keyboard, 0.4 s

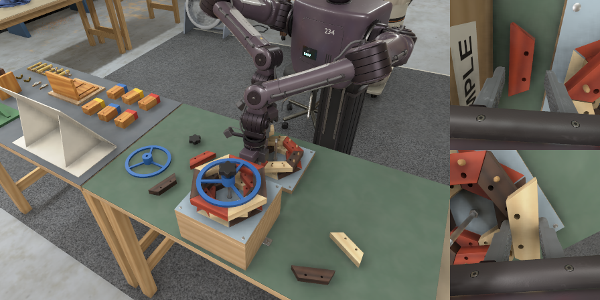R 98 734 938, 0 100 0, -48 0 88, 32. L 48 765 750, -5 99 -9, 50 10 86, 49. Base. Camera 822, -4 65 76, 100 5 0

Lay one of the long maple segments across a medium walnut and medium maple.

R> f13 x31 L> a3 f25 s4 k3 j1
